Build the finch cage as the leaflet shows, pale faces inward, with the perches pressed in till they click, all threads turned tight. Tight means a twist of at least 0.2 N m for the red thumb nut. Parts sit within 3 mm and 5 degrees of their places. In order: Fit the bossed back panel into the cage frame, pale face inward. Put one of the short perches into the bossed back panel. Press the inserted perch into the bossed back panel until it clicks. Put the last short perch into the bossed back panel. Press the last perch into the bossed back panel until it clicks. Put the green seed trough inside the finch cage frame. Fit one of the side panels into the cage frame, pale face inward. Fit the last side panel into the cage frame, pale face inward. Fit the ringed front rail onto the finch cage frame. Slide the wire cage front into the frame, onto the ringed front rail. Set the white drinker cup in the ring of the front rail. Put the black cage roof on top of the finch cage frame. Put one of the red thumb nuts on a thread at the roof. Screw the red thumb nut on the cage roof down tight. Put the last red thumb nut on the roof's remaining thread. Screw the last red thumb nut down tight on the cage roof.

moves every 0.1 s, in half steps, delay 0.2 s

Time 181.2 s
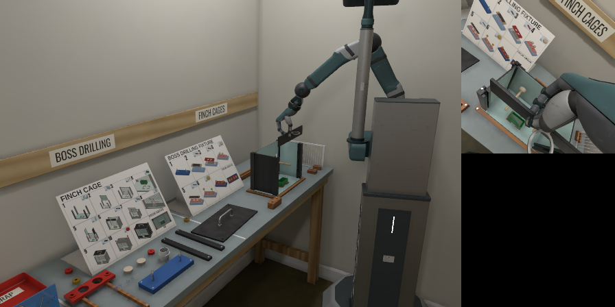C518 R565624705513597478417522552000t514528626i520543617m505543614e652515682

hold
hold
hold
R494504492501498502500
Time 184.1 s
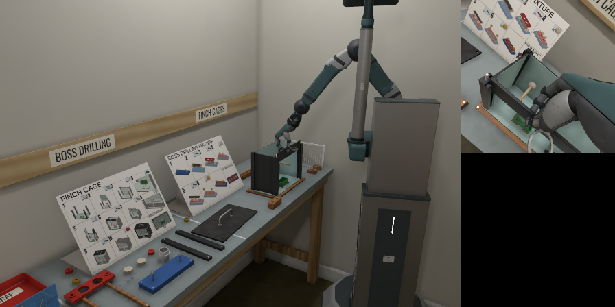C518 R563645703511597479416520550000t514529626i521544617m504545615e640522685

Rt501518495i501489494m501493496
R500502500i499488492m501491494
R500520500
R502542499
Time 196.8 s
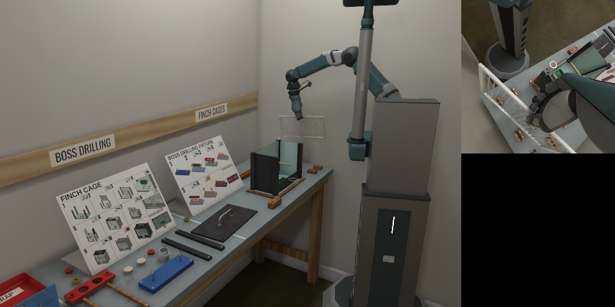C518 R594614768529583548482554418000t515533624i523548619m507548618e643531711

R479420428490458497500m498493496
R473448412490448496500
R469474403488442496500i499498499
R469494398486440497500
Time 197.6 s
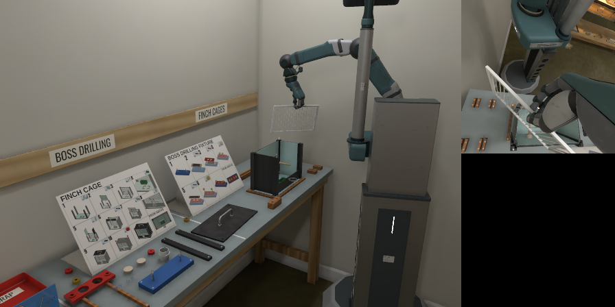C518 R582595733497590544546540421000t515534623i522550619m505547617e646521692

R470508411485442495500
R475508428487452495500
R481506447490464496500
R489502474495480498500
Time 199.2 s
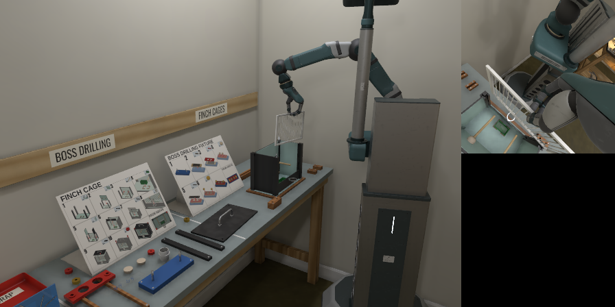C518 R573598707482595524584527452000t515534623i522550619m505547617e640521682

R505514533488482503500
R505522522
R502522506498496501500
R501512497
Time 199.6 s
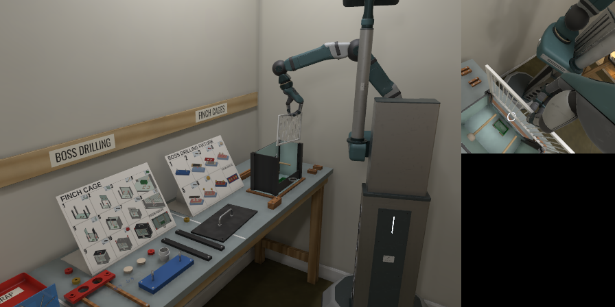C518 R573600712479596517587526459000t515534623i522550619m505547617e640522684

hold
hold
hold
hold
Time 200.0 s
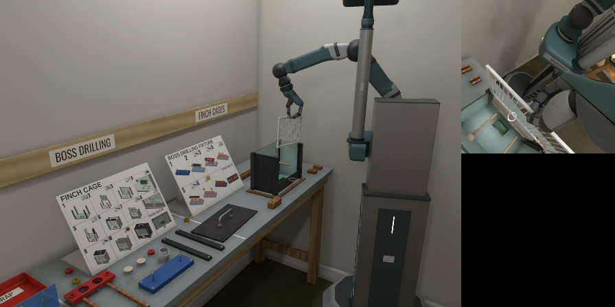C518 R573603712479596516588526459000t515534623i522550619m505547617e640522685

hold
R499498498
hold
hold
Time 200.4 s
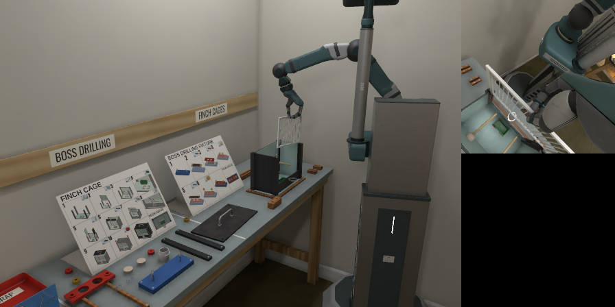C518 R573602711479596516588526459000t515534623i522550619m505547617e640522685

hold
R504506498
R507512497
R505516496
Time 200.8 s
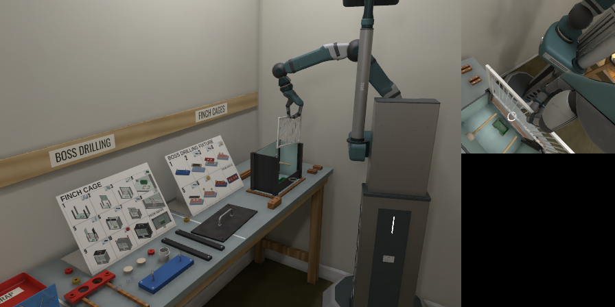C518 R573603711479596517588526459000t515534623i522550619m505547617e640523685

R501516497
R499518498
R499516498
R499510498
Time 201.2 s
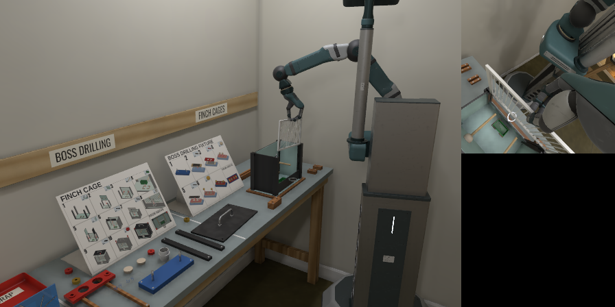C518 R574606711479596517588526459000t515534623i522550619m505547617e639523685

hold
hold
hold
R502508499
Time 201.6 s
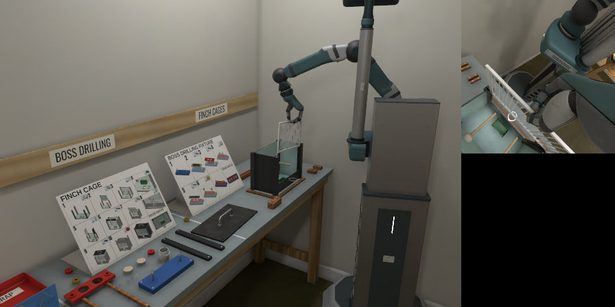C518 R573608710479596517588526459000t515534623i522550619m505547617e639523685

R501516497
R499520498
R499518498
R499518498
R499516498
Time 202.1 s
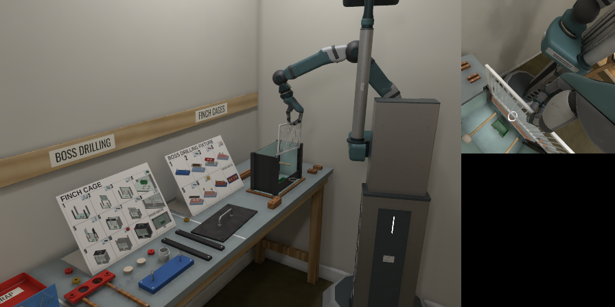C518 R573611710479596517588526459000t515534623i522550619m505547617e638524685

R500510500
R500504500500500500500
hold
hold
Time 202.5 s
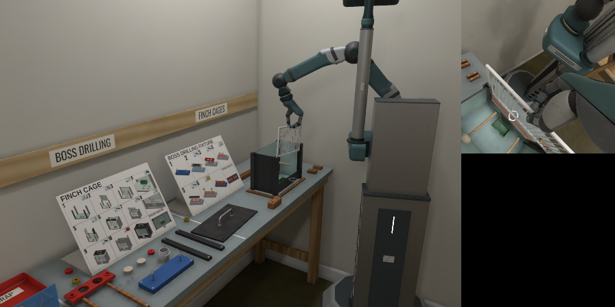C518 R573614710479596517588526459000t516534623i522550619m505547617e637525685

R497498493
R494494490
R492492486
R492494486502500499500
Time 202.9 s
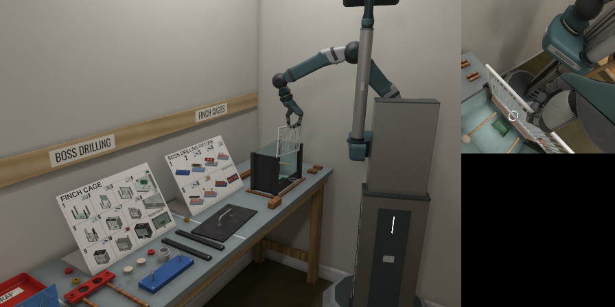C518 R573614709479596517588526459000t516534623i522550619m505547617e637525685

R490496487
R493494488
R497494493
hold
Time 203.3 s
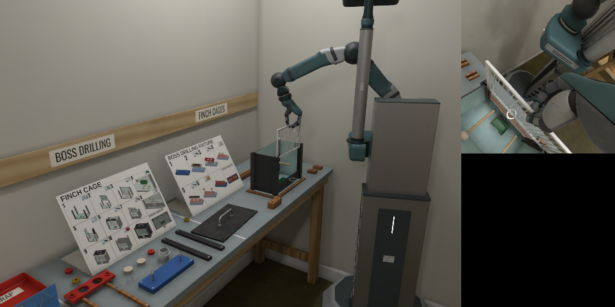C518 R571613707480596518588526460000t516534623i522550619m505547618e636525684

hold
hold
hold
R503508501
R503520501
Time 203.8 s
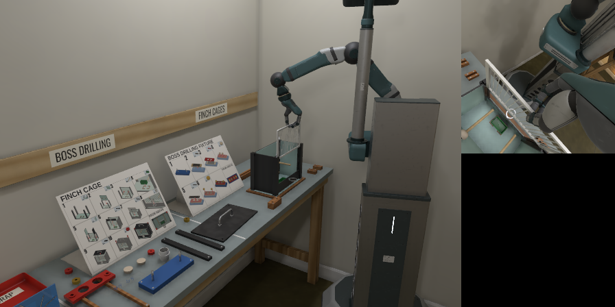C518 R571613706480596518588526460000t516534623i522550619m505547618e636525683

R503532501
R503538501
R503542501
R501542502
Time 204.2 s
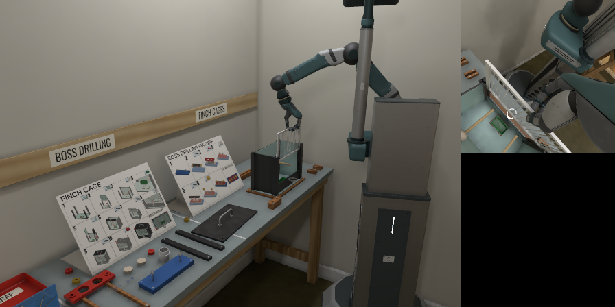C518 R571618706480596518588526460000t516534623i522550619m505547618e635526684

R500542500
R502538499
R502522499
R501506502
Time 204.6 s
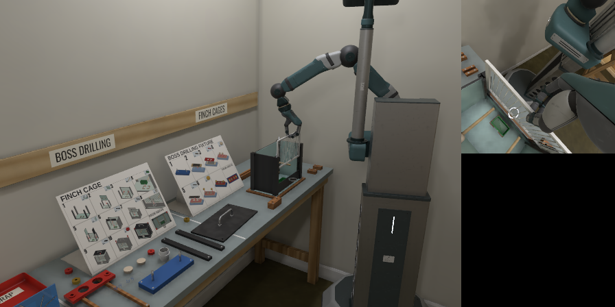C518 R571628706480596518588526460000t516534623i522550619m505547618e631529685

hold
hold
R502520499
R502542499
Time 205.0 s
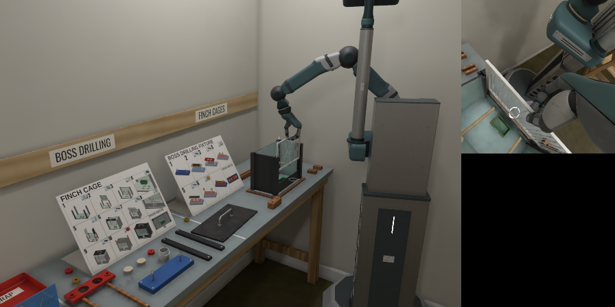C518 R571629706480596518588526460000t516534623i522550619m505547618e631529685

R503554501
R501552502
R503546501
R503540501
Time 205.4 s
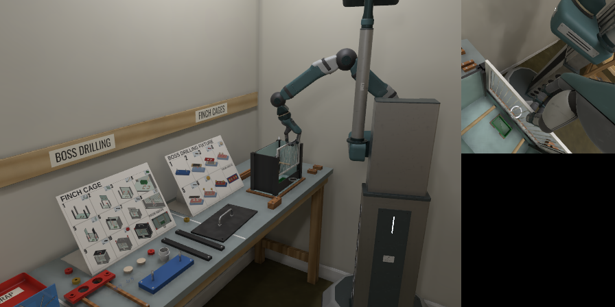C518 R571638706480596518588526460000t516534623i522550619m505547618e628532685

R502530499
R502518499
R502508499
hold
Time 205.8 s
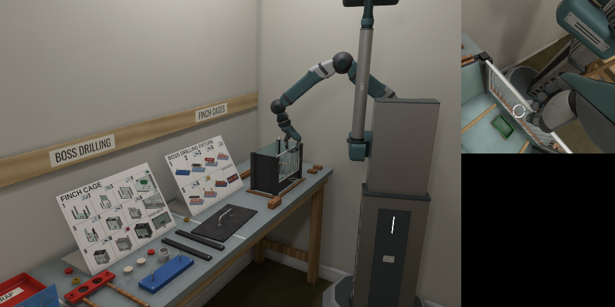C518 R571646706480596518588526460000t516534623i522550619m505547618e625536686

hold
Rt500509497i500498499m500497498
Rt501500500i500499500m500499500
Rt500498500i500502500m500502500
Rt500497500i500505501m500505501
Rt499490500i502515504m500516504
Rt499489500i500518505m500519506
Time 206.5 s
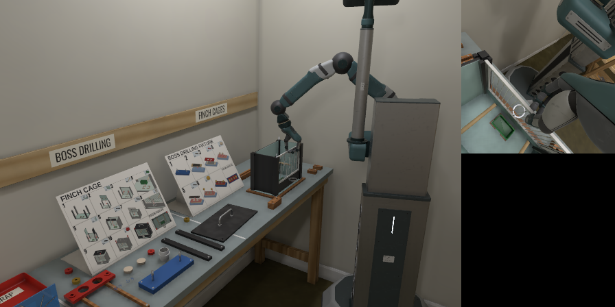C518 R572646706480596518588526460003t517531624i522551619m505548618e625536686

Rt499493500i499513504m499516505
Ri498506502m499509503
R500494500t500497501i499506501m499508502
R500468500t500489500i499514500m500515501
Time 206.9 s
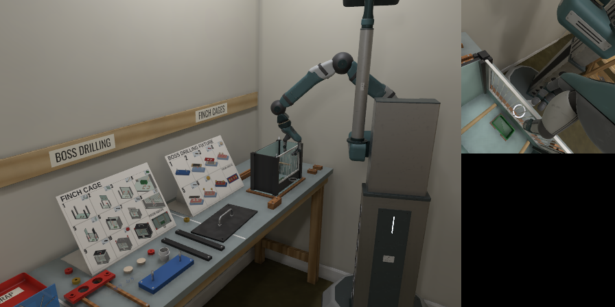C518 R572646706480596518588526460031t515522624i522569625m505567624e624536687

R500438500t500489500
R500426500t500492500
R500434500i500503500
R500460500
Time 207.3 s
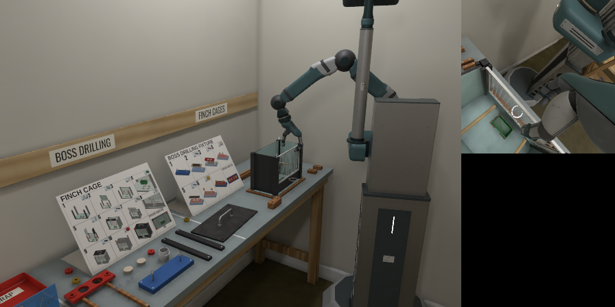C518 R571638706480596518588526460055t515512624i521582625m504582625e627533686

hold
R499498498
hold
R500500500
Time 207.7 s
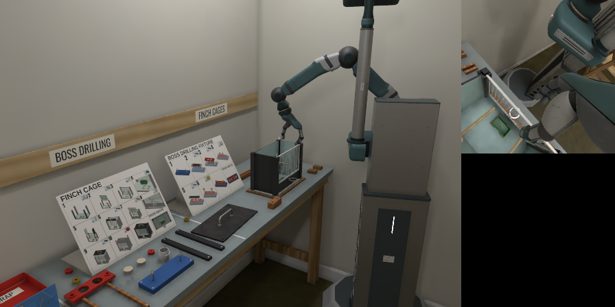C518 R571631706480596518588526460058t515510624i521583625m504583625e630530685

B493500493
B481500480
B467501463
R500500496 B456502450
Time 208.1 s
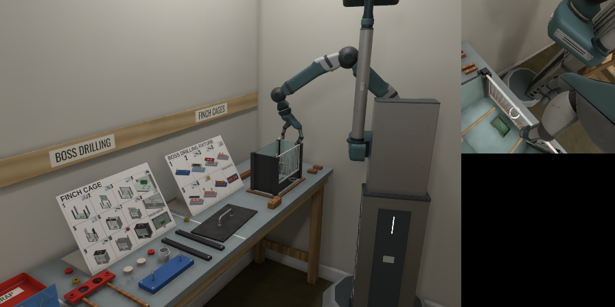C518 R572631707480596518587526459058t515510624i521583625m504583625e630530684

B446503440
B440504434
B436504431
B436504431
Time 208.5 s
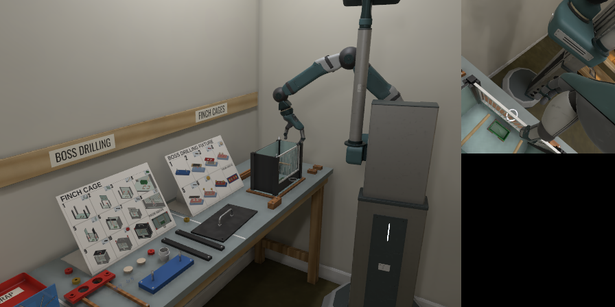C518 R574631704483596521580526446058t515510624i521583625m504583625e629530675

R500500500 B439504434
B445503439
B453503450
B464502462
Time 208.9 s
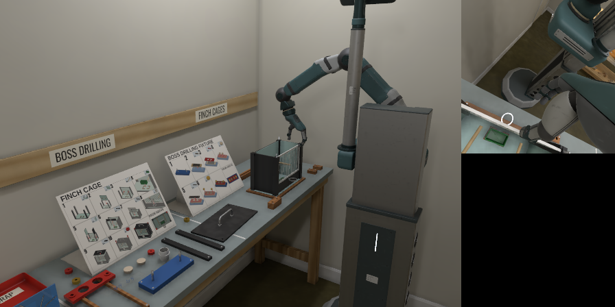C518 R577631700488596524567526431058t515510624i521583625m504583625e625530660

R500500500 B477501476
hold
R500500500 B497501499
B495501500
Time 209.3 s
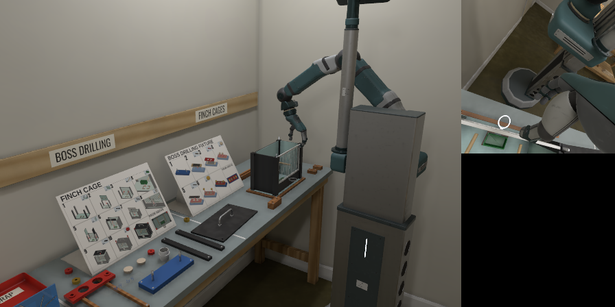C518 R577631697490596525560526424058t515510624i521583625m504583625e621530652

B490501499
B485501500
B480501501
B476501502
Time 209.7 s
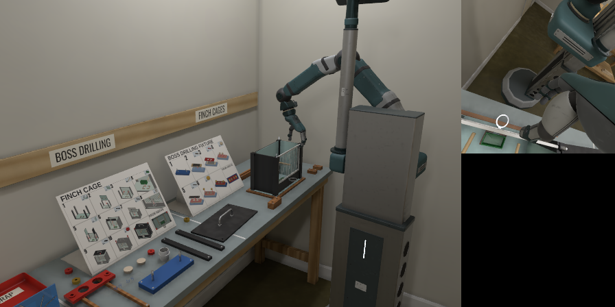C518 R576631695490596525560526424058t515510624i521583625m504583625e619530650

B472500503
B468500504
B464500503
B461500502
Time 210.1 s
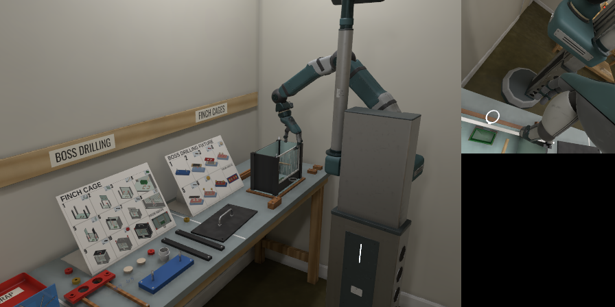C518 R569631688490596525560526424058t515510624i521583625m504583625e613530643

B456500502
B453500502
B450500502
B446500502
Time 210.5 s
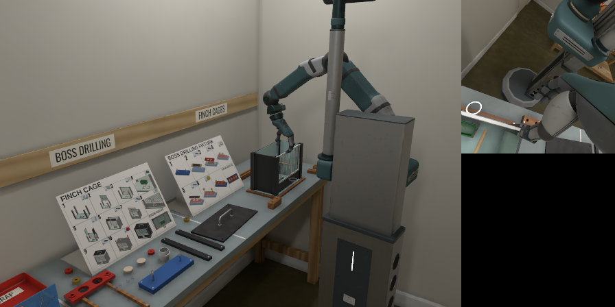C518 R557631675490596525560526424058t515510624i521583625m504583625e601530631

B443500502
B440500502
B437500502
B435500502
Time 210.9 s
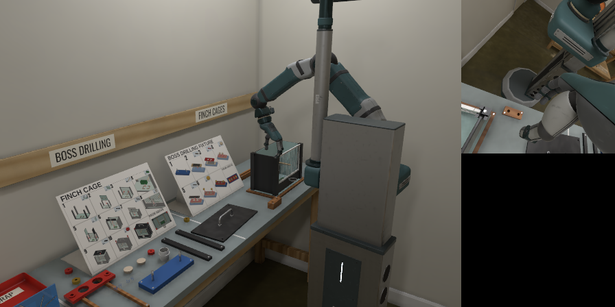C518 R541631657490596525560526424058t515510624i521583625m504583625e586530614

B433499502
B431499502
B428499501
B426500499
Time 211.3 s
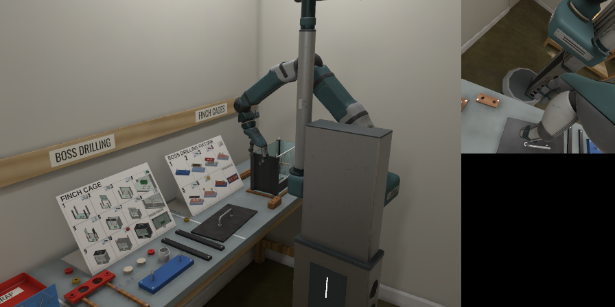C518 R522631636490596525560526425058t515510624i521583625m504583625e568530593

B425500499
B424500500
B424500501
B423500501
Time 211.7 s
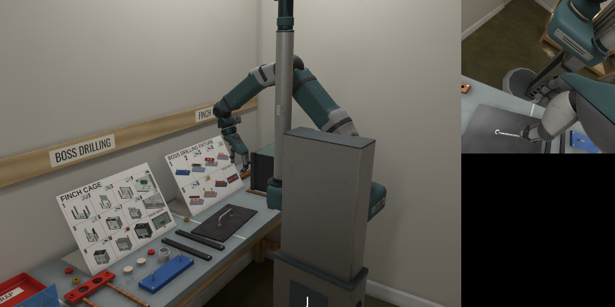C518 R501631613490596525560526425058t515510624i521583625m504583625e547530570

B422500501
B423500500
B423500500
B423500500
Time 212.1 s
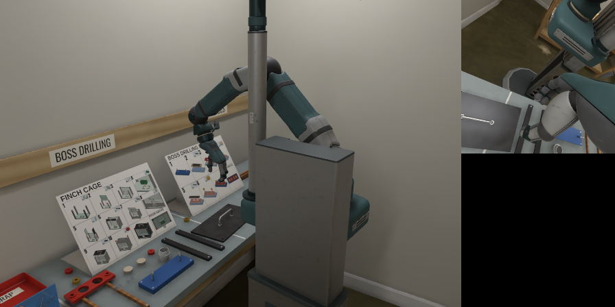C518 R479631588490596525561526425058t515510624i521583625m504583625e525530546

B423500501
B424500501
B426500500
B427500500
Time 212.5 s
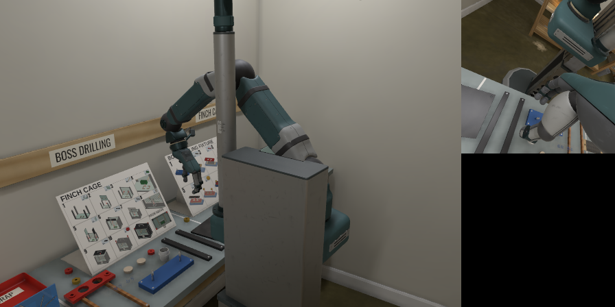C518 R457631563490596525561526425058t515510624i521583625m504583625e503530521

B428500500
B431500501
B433500501
B435500500
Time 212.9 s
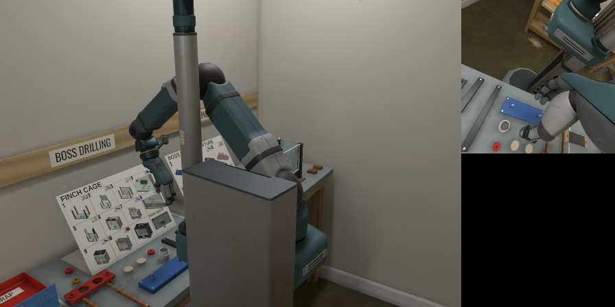C518 R437631540490596525561526425058t515510624i521583625m504583625e483530498

B437500500
B440500500
B442500500
B445500500
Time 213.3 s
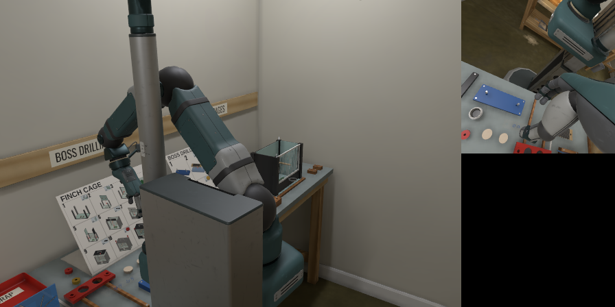C518 R419631519490596525561526425058t515510624i521583625m504583625e464530477

B450500501
B453500501
B457500500
B460500500
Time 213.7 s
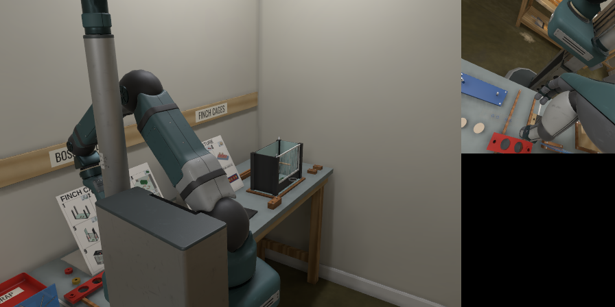C518 R403631502490596525561526425058t515510624i521583625m504583625e449530459

B464500500
B468500500
B471500500
B476500500
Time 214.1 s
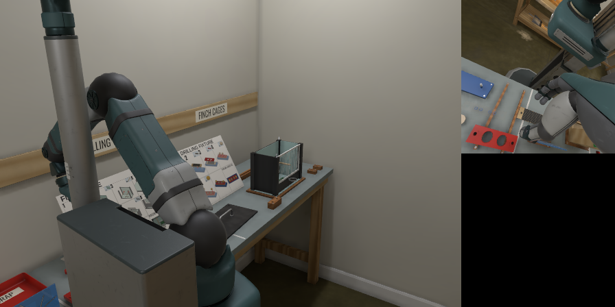C518 R392631489490596525561526425058t515510624i521583625m504583625e435530444

B480500500
B485500500
B489500500
B494500500
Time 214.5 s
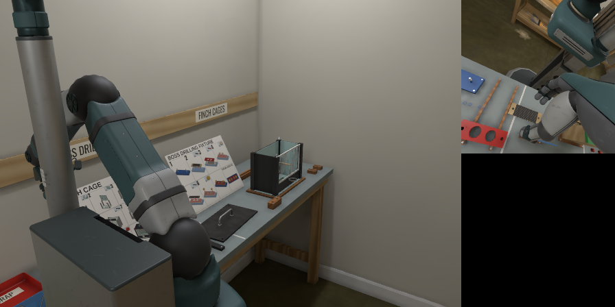C518 R386631483490596525561526425058t515510624i521583625m504583625e430530438

hold
hold
R510508509508518499500 B500500500
R517516517517540499500
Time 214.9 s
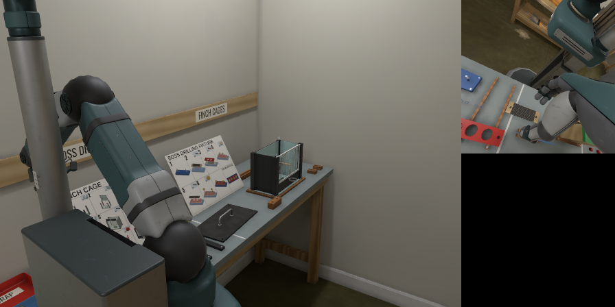C518 R384631481490596525561526425058t515510624i521583625m504583625e428530436

R521522524523554499500
R524524527524560500500
R526526531524562503500
R524524530523562504500
